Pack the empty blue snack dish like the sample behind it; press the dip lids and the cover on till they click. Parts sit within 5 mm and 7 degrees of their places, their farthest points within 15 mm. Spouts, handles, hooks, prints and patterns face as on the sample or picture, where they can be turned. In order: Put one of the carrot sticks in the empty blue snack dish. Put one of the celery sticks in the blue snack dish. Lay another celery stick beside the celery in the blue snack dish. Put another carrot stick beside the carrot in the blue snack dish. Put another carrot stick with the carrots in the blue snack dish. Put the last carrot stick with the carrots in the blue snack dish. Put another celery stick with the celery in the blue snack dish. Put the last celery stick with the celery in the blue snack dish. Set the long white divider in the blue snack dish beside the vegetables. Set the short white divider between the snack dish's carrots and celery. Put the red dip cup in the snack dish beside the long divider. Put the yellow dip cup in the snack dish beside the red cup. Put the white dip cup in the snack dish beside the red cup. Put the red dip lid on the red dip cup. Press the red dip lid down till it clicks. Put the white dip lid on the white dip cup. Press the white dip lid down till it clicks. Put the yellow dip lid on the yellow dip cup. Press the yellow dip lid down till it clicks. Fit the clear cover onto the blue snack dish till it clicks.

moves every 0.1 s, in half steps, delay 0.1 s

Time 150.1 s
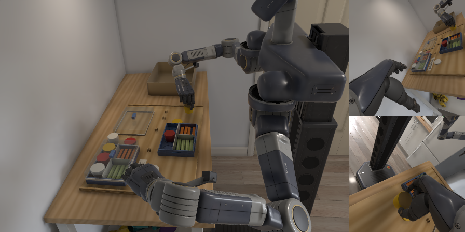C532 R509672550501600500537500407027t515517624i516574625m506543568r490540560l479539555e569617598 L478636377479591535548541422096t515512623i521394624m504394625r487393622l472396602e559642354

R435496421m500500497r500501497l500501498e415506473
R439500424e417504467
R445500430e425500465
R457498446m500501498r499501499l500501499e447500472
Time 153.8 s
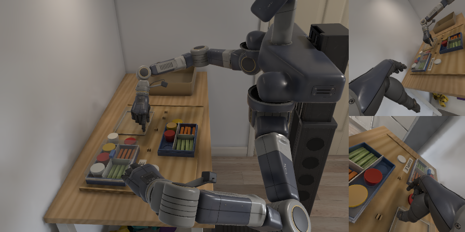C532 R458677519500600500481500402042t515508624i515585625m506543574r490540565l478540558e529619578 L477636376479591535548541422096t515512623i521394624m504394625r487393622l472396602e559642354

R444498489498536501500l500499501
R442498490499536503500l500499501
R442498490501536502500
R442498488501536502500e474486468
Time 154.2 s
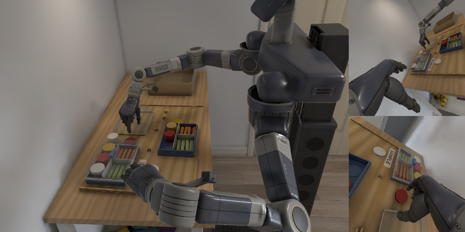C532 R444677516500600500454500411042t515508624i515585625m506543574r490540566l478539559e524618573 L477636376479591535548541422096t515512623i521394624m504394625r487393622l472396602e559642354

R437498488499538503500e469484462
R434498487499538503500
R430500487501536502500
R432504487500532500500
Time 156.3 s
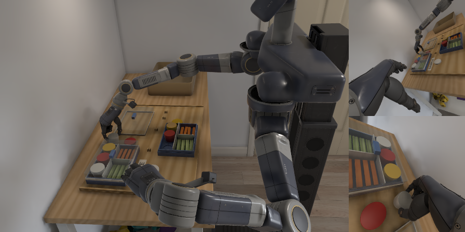C532 R420685511500600500419500441030t515515624i515577625m506543574r490540566l479539560e513620553 L477636376479591535548541422096t515512623i521394624m504394625r487393622l472396602e559642354

R507466501500498500500t501514498i501485497e502476508
R525448496500496500500t501515498i502485497m500500497r500500497e508462528
R545438487500494500500t501516497m500500497r500500497l501500497e516454543
R570454483500492500500m500500497
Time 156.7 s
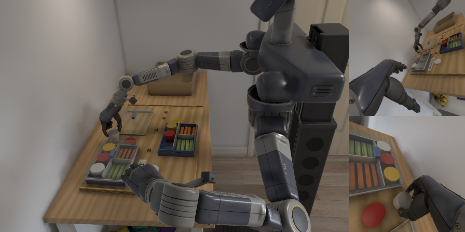C532 R422678511500600500420500440027t515516624i515573625m506543571r490540563l479539557e514615557 L477636376479591535548541422096t515512623i521394624m504394625r487393622l472396602e559642354

R592478476500490500500m500500497r500500497
R601492473500488500500t501515498i501485497m500500497r500500497l500500498e536476555
R603498472500486500500e533474546 Le497498499
R602500471499486498500m500500497r500501497l500501498e530474536
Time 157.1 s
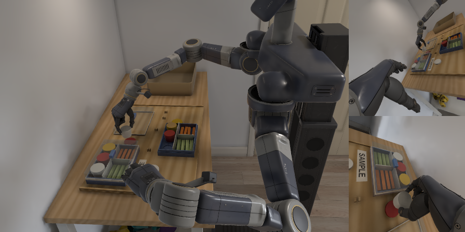C532 R441672506499600500425500434027t515517624i516574625m506544567r491540560l479539554e521607570 L477636376479591535548541422096t515512623i521394624m504394625r487393622l472396602e559641354

R602500471499486498500e527478529
R602498471499488498500e528474528
R602498471499488498500m500501498r499501499l500501499e526472523
R597500473500488500500e518478513
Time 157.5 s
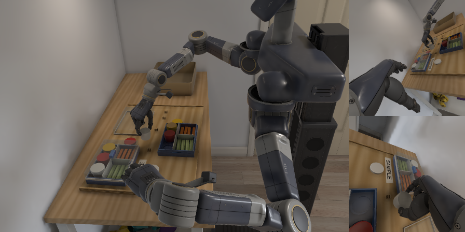C532 R463672499499600500432500427027t515517624i516574625m506544564r491541557l479540552e528600577 L477636376479591535548541422096t515512623i521394624m504394625r487393622l472396602e559641354

R589500475500490500500e514480509
R568500482r500501499l500501499e510482506
R544500490499498498500e505490502
R522500495499498498500
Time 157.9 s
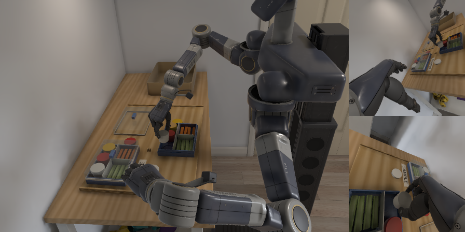C532 R482672494499600500437499422027t515517624i516574625m506545563r490542557l479541551e532595580 L477636376479591535548541422096t515512623i521394624m504394625r487393622l472396602e559641354

hold
hold
hold
R502512499504500500500
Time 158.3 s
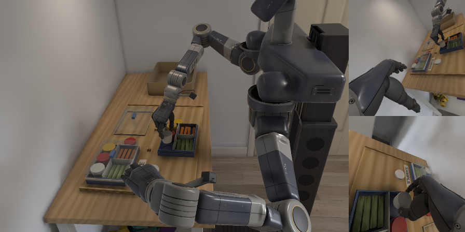C532 R484672493500600500438500422027t515517624i516574625m506545563r490542556l478542551e532594580 L477636376479591535548541422096t515512623i521394624m504394625r487393622l472396602e559642354

R501528497508500498500
R501540497
R503544501e486522491
R501532502
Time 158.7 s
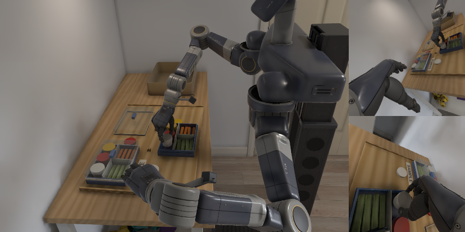C532 R484678492501600503438503422027t515517624i516574625m506545563r490542556l478542551e529597578 L477636376479591535548541422096t515512623i521394624m504394625r487393622l472396602e559642354

R501520502
hold
R503500501
hold
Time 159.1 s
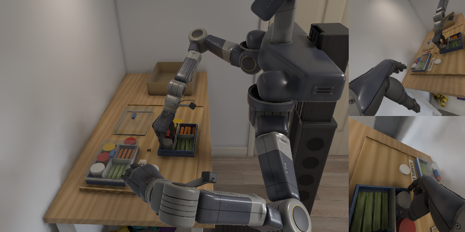C532 R484683492501600503438503422027t515517624i515573625m506545563r490542556l478542551e528599577 L477636376479591535548541422096t515512623i521394624m504394625r487393622l472396602e559641354

R503500501
Rt501512498i500489498r500501500
Rt500504500i500496500
Rt500499500i500501500r500499500
Rt500498500i501502500r500499500
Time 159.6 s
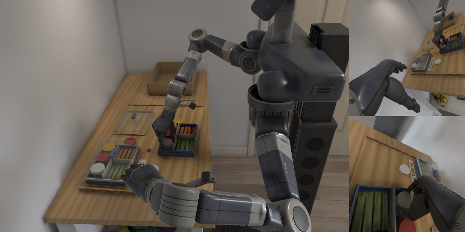C532 R484683492501600503438503422028t515516624i515574625m506545563r490543556l478542551e528600577 L477636376479591535548541422096t515512623i521394624m504394625r487393622l472396602e559641354

Rt500497500i501503500
R503488501t500496500i500504500
R503476501t500492500i500509500m500499505r500499502l501498502
R504472503t500495500m500498507r500499506l500498505
